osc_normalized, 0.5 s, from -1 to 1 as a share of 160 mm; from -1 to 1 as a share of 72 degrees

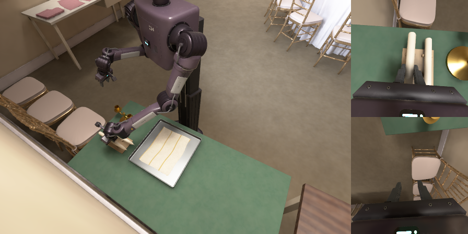R 371 -332 222, 15 -38 -91, 93 36 0, 44. L 541 -17 54, 17 -41 -89, -94 -34 -2, 21. Base. Camera 515 716 1026, -34 -50 -80, -79 61 -5

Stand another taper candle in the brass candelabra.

[0.167, 0.402, -0.167, 0.000, 0.000, 0.000, 0.20, -0.096, 0.261, 0.363, 0.201, -0.284, -0.335, 1.00, 0.000, 0.000, 0.000]
